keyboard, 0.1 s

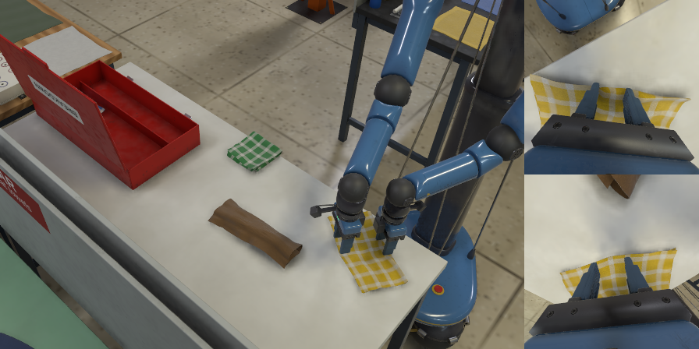R 256 1242 936, 0 100 0, -22 0 98, 46. L 389 1289 967, 0 100 0, 22 0 -98, 44. Base. Camera 1305, 2 72 69, 100 -3 0

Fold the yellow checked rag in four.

L> f2
